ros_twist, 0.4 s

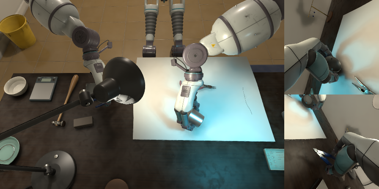R 731 -290 60, 40 -15 -91, 79 57 25, 26, tips 23 25 153, 22 88 155, 9 56 79. L 805 74 45, 24 41 -88, -86 51 0, 55, tips 22 -19 153, 30 -94 154, 6 -93 154. Camera 1100 -86 741, -50 -5 -87, -3 100 -5

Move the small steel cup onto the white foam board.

right_twist: {linear: {x: 0.001, y: 0.001, z: 0.000}, angular: {x: 0.00, y: 0.00, z: 0.00}}
right_gripper: {position: 0.011}
right_thumb: {thumb_x: 0.000, thumb_y: 0.000, thumb_z: 0.000}
right_index: {index_x: 0.000, index_y: 0.000, index_z: 0.000}
right_middle: {middle_x: 0.000, middle_y: 0.000, middle_z: 0.000}
left_twist: {linear: {x: -0.006, y: -0.010, z: 0.002}, angular: {x: 0.31, y: -0.17, z: 0.00}}
left_gripper: {position: 0.040}
left_thumb: {thumb_x: 0.000, thumb_y: 0.000, thumb_z: 0.000}
left_index: {index_x: 0.000, index_y: 0.000, index_z: 0.000}
left_middle: {middle_x: 0.000, middle_y: 0.000, middle_z: 0.000}
